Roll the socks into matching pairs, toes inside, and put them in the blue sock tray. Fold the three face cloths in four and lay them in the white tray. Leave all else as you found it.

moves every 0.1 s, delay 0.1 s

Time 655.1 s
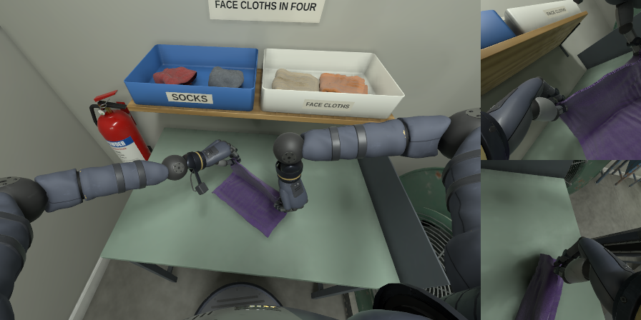C552 R530643318479593529554536424000t516540624i521552626m505548625r487547622l473548609e597563309 L491642354545583534435556449000t518457624i523445627m503453626r488453622l473451609e393581288 E494552

R487516487498500499500 L486517487499494502500
R488516488498500499500 L486516487499494502500
R488516488498500499500 L486516487498494502500
R489517489498500499500 L487517488498494502500
R489518489498500498500 L488518489499493502500
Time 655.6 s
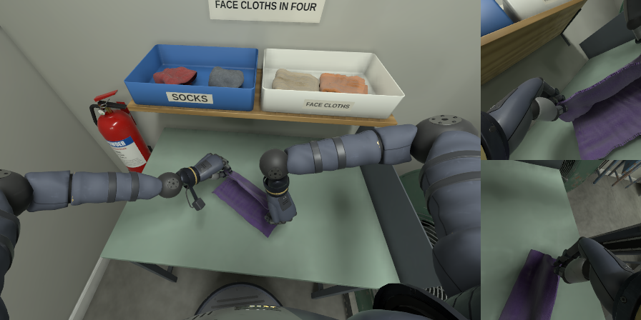C552 R525651312481594527554533423000t516540624i521552626m505548625r487547622l473548609e589569312 L484650348539585536439553441000t518456624i523445627m503453626r488453622l473451609e390579287 E494552

R490519490497500498500 L489520489499493502500
R491519491497500498500 L490519490498493502500e500505498
R493516493 L492516493498495501500e502504500
R496511495499499499500 L495511496499497501500
R499506497 L498506498
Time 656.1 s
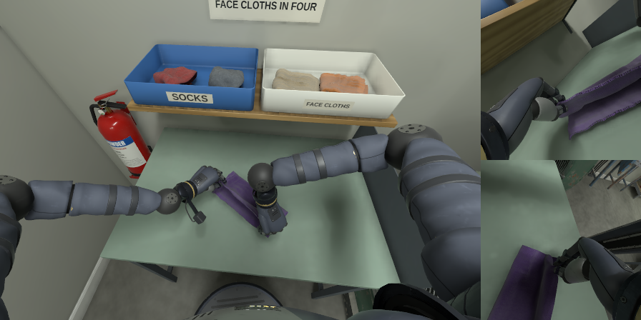C552 R520659308484596523556528422000t516540624i522552626m505548625r487547622l473548609e582575313 L479659343533587538444550434000t518456624i523445627m503453626r488453622l473451609e390581286 E494552

R500502499499500500500 L499501499500499500500
hold
L500499501
R501499499 L500500501
R501500497499498499500 L500501498500499500500
R501502496499496499500 L499503496500498501500
